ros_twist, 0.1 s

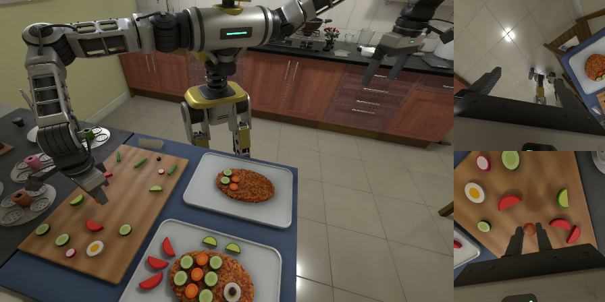R 341 -520 862, 0 0 -100, -85 -52 0, 26. L 439 322 1122, 0 0 -100, 0 -100 0, 110. Base. Camera 776 -356 1357, -65 34 -68, 42 90 5

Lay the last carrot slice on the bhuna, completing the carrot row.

right_twist: {linear: {x: 0.019, y: 0.118, z: 0.056}, angular: {x: 0.00, y: 0.00, z: -0.17}}
right_gripper: {position: 0.023}
left_twist: {linear: {x: 0.000, y: 0.000, z: 0.000}, angular: {x: 0.00, y: 0.00, z: 0.00}}
left_gripper: {position: 0.110}
cmd_vel: {linear: {x: 0.000, y: 0.000}, angular: {z: 0.00}}
